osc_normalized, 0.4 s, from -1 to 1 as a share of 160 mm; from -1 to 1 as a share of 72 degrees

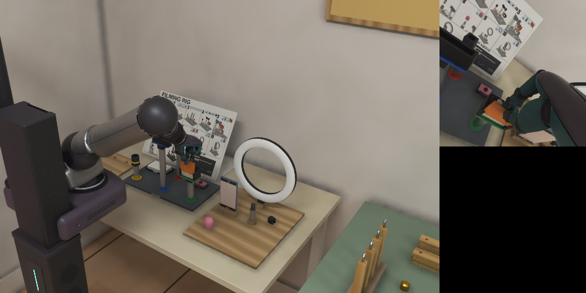R 454 -87 938, 9 1 -100, 100 0 9, 0, tips 16 38 124, 24 51 126, 7 51 126, -10 43 56, -22 42 51. Base. Camera -679 -1016 1781, 72 50 -47, 58 -81 2

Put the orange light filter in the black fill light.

[0.003, 0.005, -0.023, 0.000, 0.000, 0.000, 1.00, 0.000, 0.000, 0.000, 0.000, 0.000, 0.000, 0.000, 0.000, 0.000, 0.000, 0.000, 0.000, 0.000, 0.000, 0.000, 0.000, 0.000, 0.000]
